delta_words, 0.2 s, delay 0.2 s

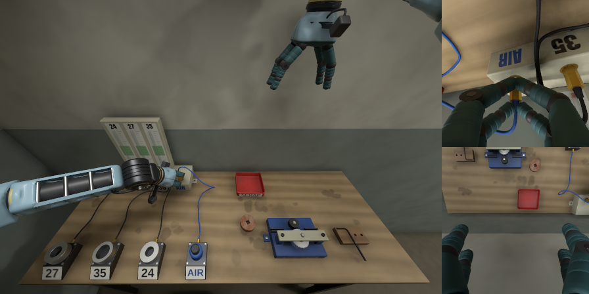R 199 122 396, 0 100 0, -100 0 -1, 112, tips 19 -66 131, 19 66 131, -19 66 131, -19 -66 131. L -181 489 373, 18 81 56, -94 -2 33, 0, tips 19 5 130, 19 -5 130, -19 -8 131, -19 9 131. Base. Camera 579, 0 66 75, 100 0 0

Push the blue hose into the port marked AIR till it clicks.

R right 0 L down 6 away 1 tipaway 0t500477485i500535474m500537473r500463473 B500500500
